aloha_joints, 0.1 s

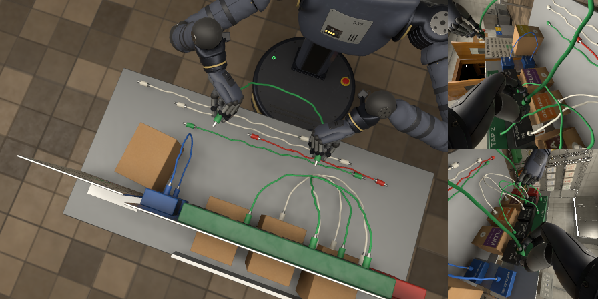R joints 57 45 -8 121 76 -97 -46, 511 -250 395, 69 -13 -71, 18 98 0, 4, tips 16 33 124, 17 60 126, 7 45 63, -10 43 56, -22 42 51. L joints 77 39 -63 130 52 -75 -9, 501 51 298, 69 13 -71, -18 98 0, 2, tips 14 -35 123, 24 -60 125, 7 -45 62, -10 -43 56, -22 -42 51. Torso joints 607. Base. Camera 733 -135 1345, -15 -7 -99, -34 94 -2
[1.338, 0.681, -1.091, 2.264, 0.901, -1.307, -0.154, 0.02, 0.014, -0.035, 0.123, 0.024, -0.060, 0.125, 0.007, -0.045, 0.062, -0.010, -0.043, 0.056, -0.022, -0.042, 0.051, 0.993, 0.786, -0.141, 2.109, 1.325, -1.689, -0.802, 0.04, 0.016, 0.033, 0.124, 0.017, 0.060, 0.126, 0.007, 0.045, 0.063, -0.010, 0.043, 0.056, -0.022, 0.042, 0.051, 0.607, 0.000, 0.000, 0.000]

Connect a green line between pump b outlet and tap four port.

[1.359, 0.713, -1.056, 2.137, 1.061, -1.190, -0.369, 0.00, 0.018, -0.046, 0.120, 0.018, -0.048, 0.121, 0.007, -0.045, 0.063, -0.010, -0.043, 0.056, -0.021, -0.041, 0.052, 1.131, 0.679, -0.237, 1.959, 1.353, -1.691, -0.893, 0.00, 0.020, 0.062, 0.112, 0.021, 0.032, 0.112, 0.007, 0.044, 0.063, -0.010, 0.044, 0.055, -0.021, 0.042, 0.051, 0.607, 0.000, 0.000, 0.000]
